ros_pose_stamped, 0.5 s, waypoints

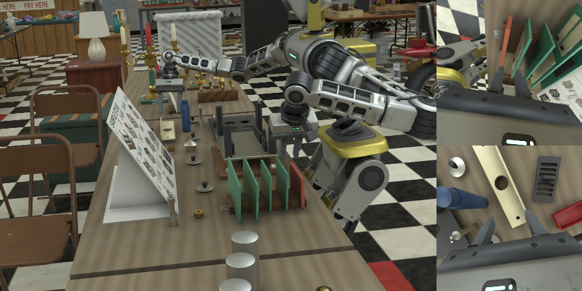R 499 -463 74, 9 36 -93, 97 -24 0, 64. L 209 339 137, 1 -43 -90, 100 0 1, 24. Base. Camera 506 1596 596, -9 -94 -32, -99 11 -6
right_pose: {position: {x: 0.4993, y: -0.4631, z: 0.0741}, orientation: {x: -0.773, y: -0.606, z: -0.149, w: 0.114}}
right_gripper: {position: 0.0641}
left_pose: {position: {x: 0.2090, y: 0.3385, z: 0.1374}, orientation: {x: 0.689, y: 0.691, z: -0.151, w: 0.157}}
left_gripper: {position: 0.0235}
base: {forward: 0.0000, left: 0.0000, turn_left: 0.000}

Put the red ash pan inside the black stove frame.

right_pose: {position: {x: 0.5207, y: -0.4501, z: 0.0833}, orientation: {x: -0.930, y: -0.310, z: -0.187, w: 0.062}}
